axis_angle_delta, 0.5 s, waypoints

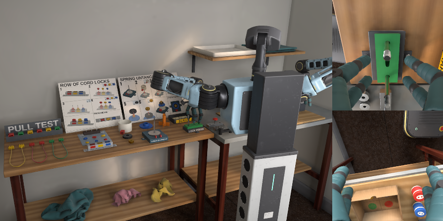R 259 -398 968, 0 0 -100, 0 100 0, 112, tips 19 -66 131, 19 66 131, -19 66 131, -19 -66 131. L 458 154 850, 1 0 -100, 99 16 1, 49, tips 18 33 131, 19 -33 131, -19 -33 131, -19 33 131. Base. Camera -1243 782 1540, 91 -24 -33, -25 -97 1

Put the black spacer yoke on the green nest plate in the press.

right position: 0.0 0.0 0.0
left position: -5.1 -8.0 5.0; rotation: 0.39 0.79 0.48 0.5; gripper: 5.0; index: 0.0 0.0 0.0; middle: 0.0 0.0 0.0; ring: 0.0 0.0 0.0
base: 0.0 0.0 0.0
